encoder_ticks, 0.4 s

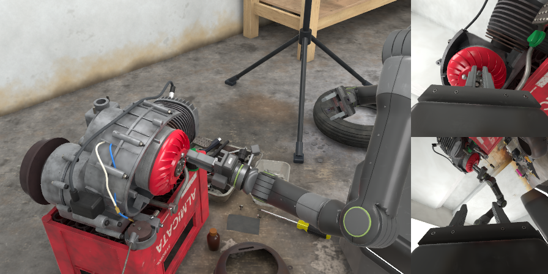R joints 26 3 37 102 -105 -165, 456 -37 315, -21 95 23, -67 3 -74, 58. L joints -20 35 97 -96 -38 59, 436 549 411, 85 48 20, 31 -17 -93, 13. Torso joints 229. Camera -333 1043 1117, 67 -47 -58, -60 -80 -4
2338,2084,2471,3210,852,168,58,1819,2447,3152,960,1617,2717,13,229

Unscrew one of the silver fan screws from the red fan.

2338,2084,2472,3210,852,168,58,1816,2453,3157,969,1611,3012,28,229
